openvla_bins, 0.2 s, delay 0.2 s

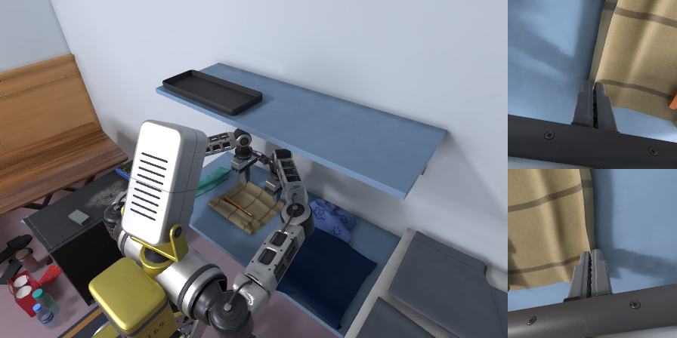R 89 114 1198, -4 74 67, 65 -49 58, 2. L -32 43 1291, 5 79 61, -65 49 -58, 2. Base. Camera 873, -3 -78 -63

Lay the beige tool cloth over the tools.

121 123 115 126 128 128 8 121 123 114 128 128 128 9 128 128 128
